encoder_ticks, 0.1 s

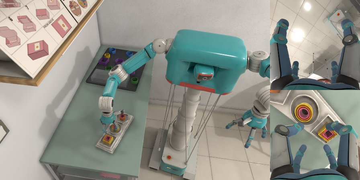R joints 31 50 -18 80 55 -99 23, 480 -457 963, 0 0 -100, 99 -16 0, 65, tips 0 -39 123, 39 0 123, 0 39 123, -39 0 123. L joints 87 54 -60 94 -81 104 -31, 474 213 1223, 0 0 -100, 0 -100 0, 126, tips 0 73 123, 73 0 123, 0 -73 123, -73 0 123. Torso joints 581. Base. Camera 1078 -105 1929, -68 -22 -69, -31 95 1
2404,2619,1844,2964,2678,918,2305,65,0,-39,123,39,0,123,0,39,123,-39,0,123,3034,2665,1366,3113,1124,3227,1698,126,0,73,123,73,0,123,0,-73,123,-73,0,123,581,0,0,2048

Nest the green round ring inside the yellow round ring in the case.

2287,2665,1903,3114,2711,898,2376,65,0,-39,123,39,0,123,0,39,123,-39,0,123,3034,2665,1366,3113,1124,3226,1698,126,0,73,123,73,0,123,0,-73,123,-73,0,123,581,0,0,2048
